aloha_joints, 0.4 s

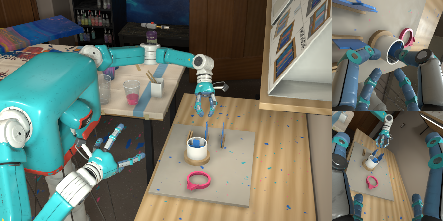R joints 20 38 18 121 115 -76 59, 383 -229 1176, 19 98 -7, 98 -19 -5, 126, tips 0 -73 123, 72 0 123, 0 72 123, -72 0 123. L joints 49 65 -38 88 -71 67 -4, 533 288 1007, 21 -65 -73, 84 -26 47, 32, tips 0 23 123, 23 0 123, 0 -23 123, -23 0 123. Torso joints 472. Base. Camera 809 -1134 1907, -25 81 -52, 96 28 -2
[0.847, 1.142, -0.670, 1.534, -1.235, 1.175, -0.063, 0.25, 0.000, 0.023, 0.123, 0.023, 0.000, 0.123, 0.000, -0.023, 0.123, -0.023, 0.000, 0.123, 0.354, 0.666, 0.310, 2.106, 2.014, -1.335, 1.035, 1.00, 0.000, -0.073, 0.123, 0.072, 0.000, 0.123, 0.000, 0.072, 0.123, -0.072, 0.000, 0.123, 0.472, 0.000, 0.000, 0.000]

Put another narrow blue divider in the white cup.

[0.914, 1.048, -0.674, 1.243, -1.135, 1.435, -0.471, 0.26, 0.000, 0.023, 0.123, 0.022, 0.000, 0.123, 0.000, -0.023, 0.123, -0.023, 0.000, 0.123, 0.353, 0.667, 0.311, 2.106, 2.015, -1.335, 1.035, 1.00, 0.000, -0.073, 0.123, 0.072, 0.000, 0.123, 0.000, 0.072, 0.123, -0.072, 0.000, 0.123, 0.472, 0.000, 0.000, 0.000]
